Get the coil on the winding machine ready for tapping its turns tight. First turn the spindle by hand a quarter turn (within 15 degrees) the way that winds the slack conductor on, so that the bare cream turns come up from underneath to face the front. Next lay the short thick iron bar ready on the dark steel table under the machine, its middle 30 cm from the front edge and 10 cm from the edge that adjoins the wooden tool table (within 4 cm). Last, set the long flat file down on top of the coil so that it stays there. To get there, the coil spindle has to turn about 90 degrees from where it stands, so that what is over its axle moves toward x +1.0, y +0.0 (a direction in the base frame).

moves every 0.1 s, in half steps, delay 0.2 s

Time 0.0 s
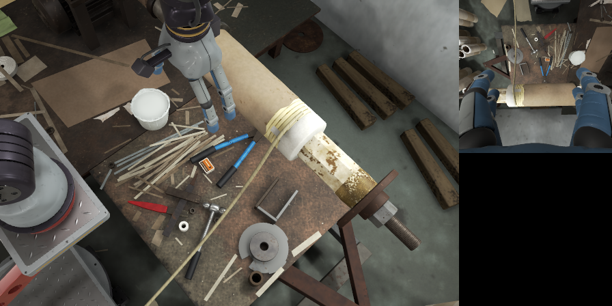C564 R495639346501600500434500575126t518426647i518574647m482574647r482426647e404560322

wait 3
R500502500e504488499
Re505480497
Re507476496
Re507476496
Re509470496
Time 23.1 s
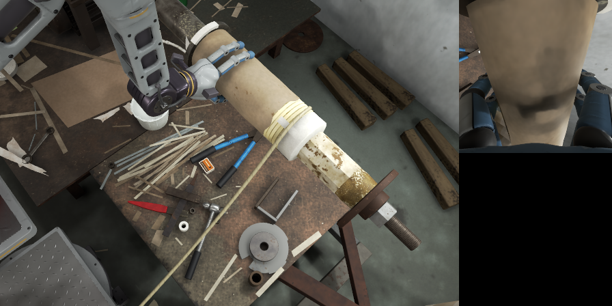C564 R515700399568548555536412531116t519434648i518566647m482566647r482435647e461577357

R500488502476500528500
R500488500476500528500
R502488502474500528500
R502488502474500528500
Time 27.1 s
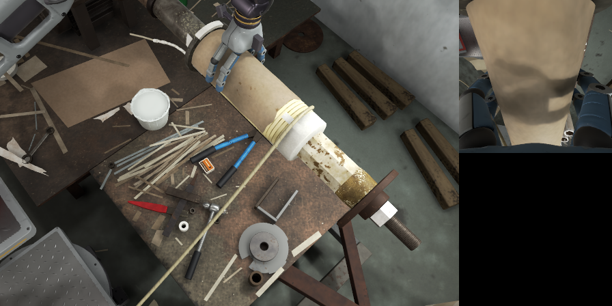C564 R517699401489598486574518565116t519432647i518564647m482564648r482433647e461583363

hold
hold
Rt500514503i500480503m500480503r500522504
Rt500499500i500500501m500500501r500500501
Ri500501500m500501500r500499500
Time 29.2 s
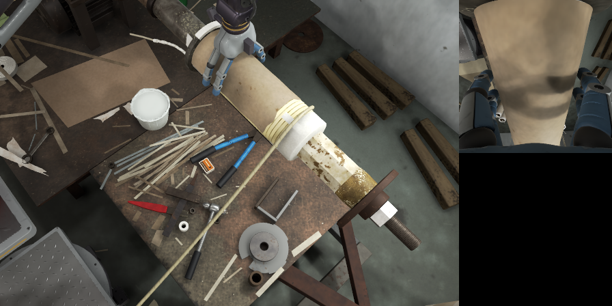C564 R516697400507600501575494566126t519426647i518574647m482574647r482426647e456572359

R492496492524500472500
R490496492526500472500
R492498492526498472500
R492502494524498472500
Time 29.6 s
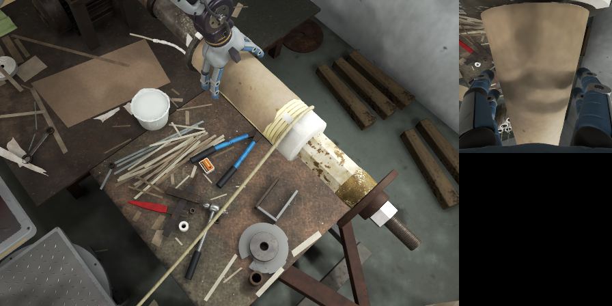C564 R515696399527594518571467562126t519426647i518574646m482574647r482426646e451562354

R492506494525500474500
R492506494525500474500
R494506493526500472500
R495508495526500472500
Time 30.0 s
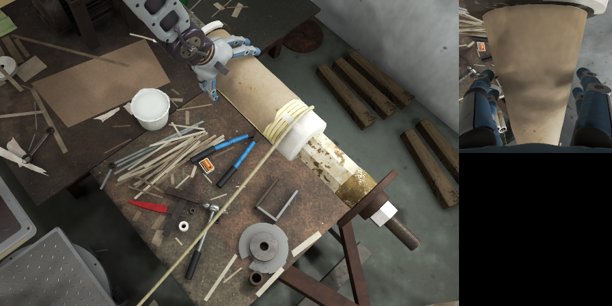C564 R514696398545582535562443555126t519426647i518574646m482574647r482426646e450559352

R495510497524500472500
R495508497524500472500
R495508497526500472500
R495510495524500472500
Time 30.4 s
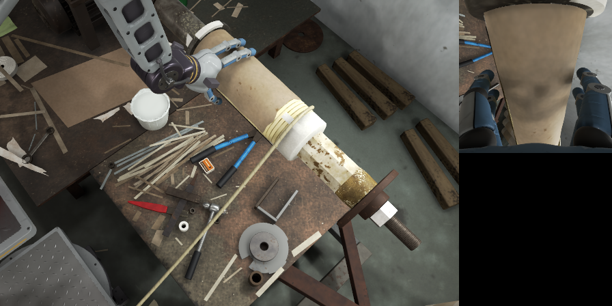C564 R513697397560564548548423543126t519426647i518574646m482574647r482426646e454564353

R497510497523500474500
R498508498519500477500
R498506498516500482500
R498502500510500490500
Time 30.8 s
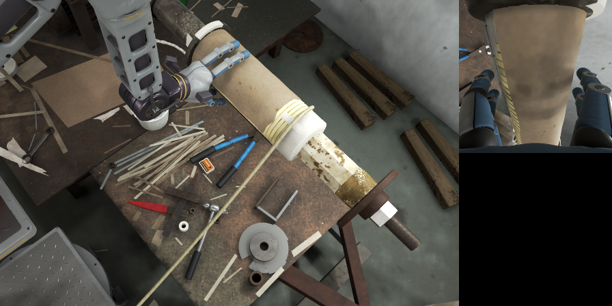C564 R512698397570542557532409528126t519426647i518574646m482574647r482426646e460575357

hold
R500500500
hold
hold
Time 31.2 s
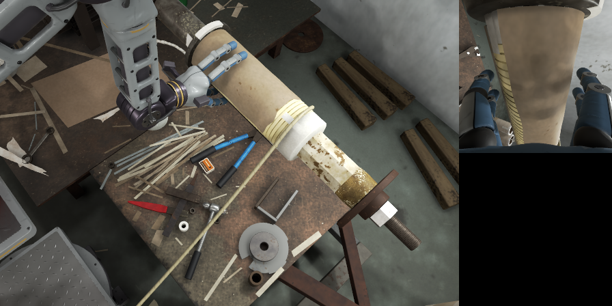C564 R512698397573534559526406523126t519426647i518574646m482574647r482426646e463582358

Rt500504500i500496500m500496500r500504500
Rt500505500i500495500m500495500r500506500
Ri500495500m500495500
Rt500504500i500495500m500495500r500505500
Rt500503500i500495500m500495500r500505500
Rt500503500i500495500m500495500r500505500
Rt500503500i500501500m500501500r500505500
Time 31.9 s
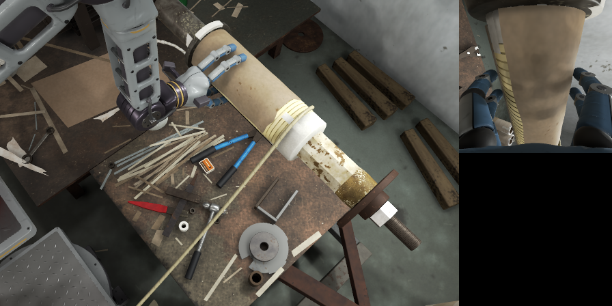C564 R512698396573534559526406523119t519432647i518567647m482567647r482434647e463582358

Rt500503500r500499500
Rt500503499r500499500
Rt500503499
Rt500504501i500490502m500490502r500510502
Rt500514503i500474504m500474504r500526503
Rt500525503i500460502m500460502r500540500
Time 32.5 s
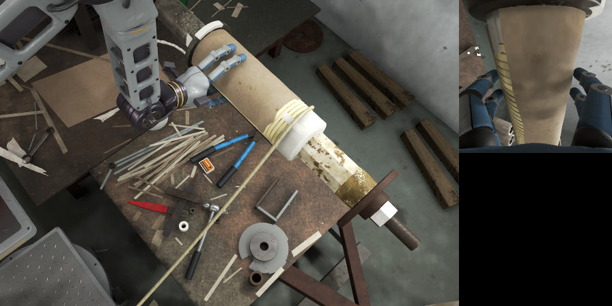C564 R512699396573534559526406523115t519437646i518568646m482568646r482435646e463582358

Rt500527502i500458501m500458501r500542499
hold
hold
R505500503498500502500
R507500505495500505500
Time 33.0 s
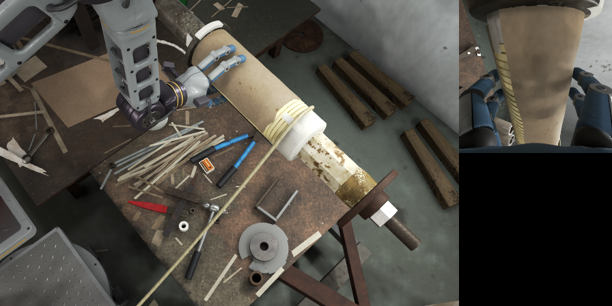C564 R512698396573535559526406523111t519438647i518565647m482564647r482439647e463582358

R510500508488500511500
R513500511484500518500
R518502516479500523500
R525506521476500528500
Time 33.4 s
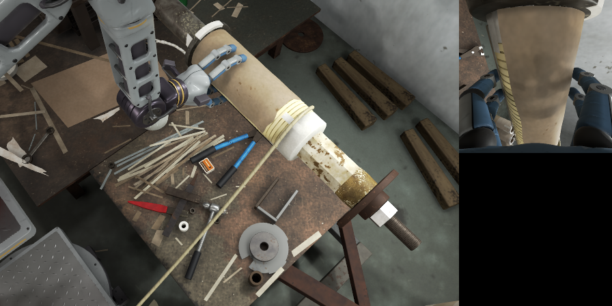C564 R512698396571540558530408526110t519438648i518564647m482564647r482439647e462580358

R526510523474500528500
R525512521472500529500
R523510519472500531500
R520508516472500531500
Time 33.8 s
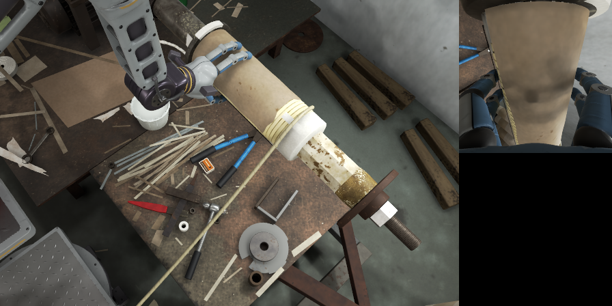C564 R513698398565556552542417537114t519437647i518567646m482567646r482437647e458571356

R515506511474500528500
R510502508474500528500
R508500506472500531500
R505496505470500531500
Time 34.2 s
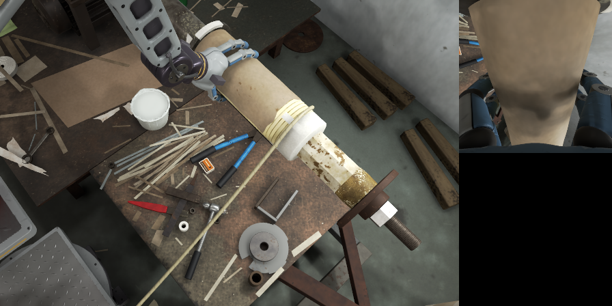C564 R515700400554572543554431548116t519436647i518568646m482568646r482436647e455566354

R505492503470500531500
R502488502471500533500
R504490501471500533500
R506492501470500531500
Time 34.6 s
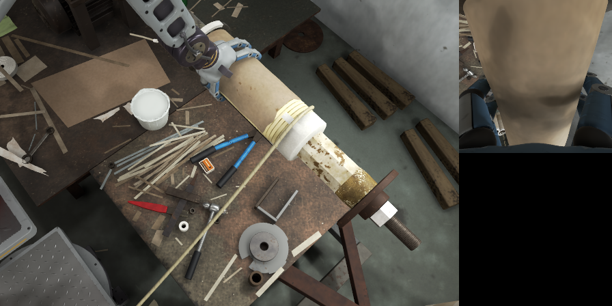C564 R516701400542585532564447556116t519436647i518568646m482568646r482436647e453564354

R506492501470500531500
R507492503470500531500
R505490503473500533500
R505492503472500531500
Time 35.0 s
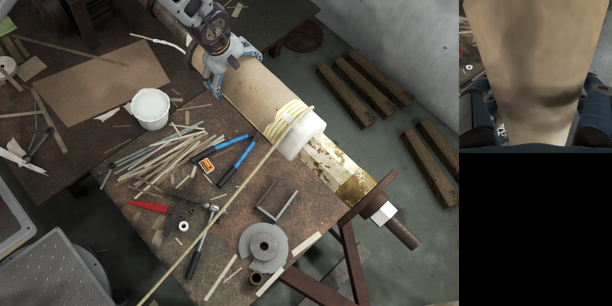C564 R516701400527594518571467562116t519436647i518567646m482567646r482436647e453565355

R505494503476500528500
R505490503479500523500
R505494503484500518500
hold
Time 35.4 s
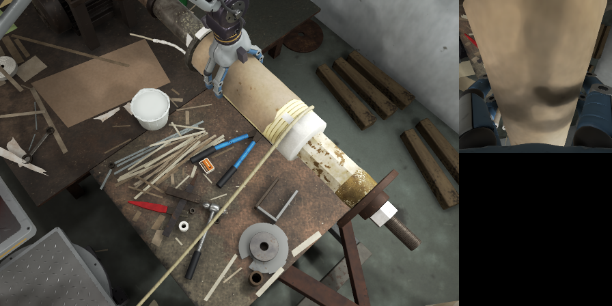C564 R516701400513599507574486565115t519436647i518567646m482567646r482436647e455569357

hold
Rt500521502i500467503m500467503r500533501
Rt500507501i500489503m500489503r500511502
Rt500499500i500500501m500501500r500499500
Ri500501500
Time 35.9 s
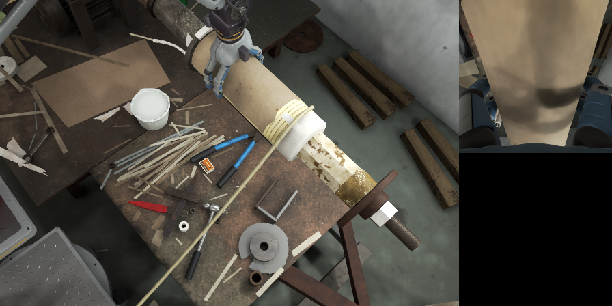C564 R516701400511599504575489566115t519436647i518567646m482567646r482436647e456570358

Rm500501500
Rt500501500i500501500m500501500r500501500
Rt500499501i500503500m500503500r500499501
Rt500496500i500504500m500504500r500496500
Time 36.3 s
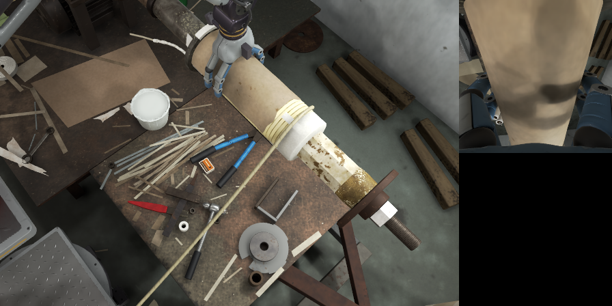C564 R516700400508600501575493566120t519433647i518569646m482569646r482433646e456572359

Rt500495500i500502500m500502500r500496500
Ri500500501m500500501
R500498500500500500500t500499500
R498488498505500495500
